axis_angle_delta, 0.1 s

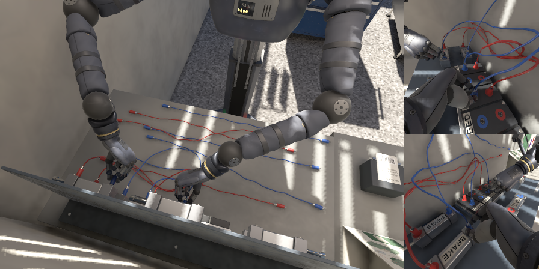R 639 -303 196, 74 -27 -62, -4 90 -43, 0, tips 16 37 124, 16 60 125, 7 45 63, -10 43 56, -22 42 51. L 644 -91 119, 76 -2 -65, 3 100 0, 1, tips 13 -35 125, 16 -56 127, 6 -45 63, -10 -43 56, -22 -42 51. Base. Camera 780 11 848, -46 -13 -88, -24 97 -1

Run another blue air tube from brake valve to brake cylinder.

right position: 0.8 -0.1 -0.1; rotation: -0.01 -0.85 -0.52 1.0; gripper: 0.0; thumb: 0.3 2.9 -1.3; index: 0.5 -2.9 -1.4; middle: 0.0 0.0 0.0; ring: 0.0 0.0 -0.1; little: 0.0 0.0 0.0
left position: 0.9 0.3 -0.2; rotation: 0.02 0.01 -1.00 0.5; gripper: 0.0; thumb: 0.6 -3.2 -1.4; index: 0.6 3.1 -1.5; middle: 0.0 0.0 0.1; ring: -0.1 -0.1 0.0; little: 0.1 0.1 0.1
base: 0.0 0.0 0.0
